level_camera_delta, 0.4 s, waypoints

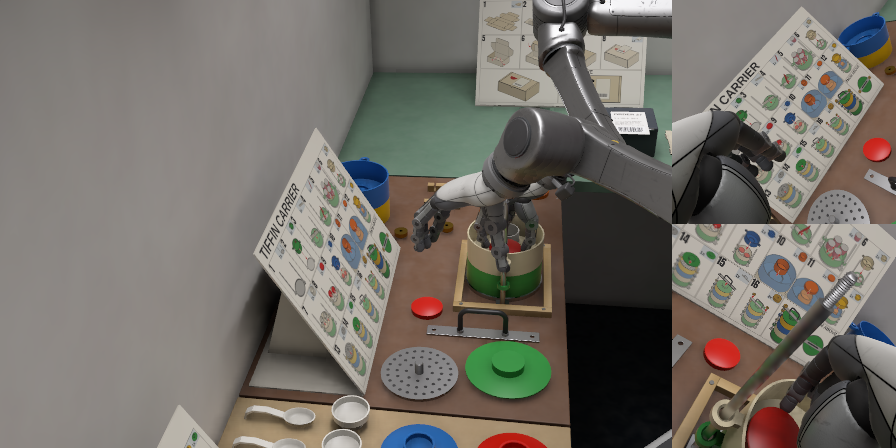R 237 849 1261, -1 100 0, -94 -1 35, 35, tips 12 13 134, 16 82 136, 7 47 78, -11 44 69. L 139 688 1015, 0 100 0, 80 0 -59, 104, tips 9 10 133, 25 -112 135, 6 -113 135, -11 -113 131. Base. Camera 950, -4 53 85, 100 7 0

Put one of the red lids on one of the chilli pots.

R501497500500500500502t500498500i500502500m500500500r500500499 L500500500 B500500500
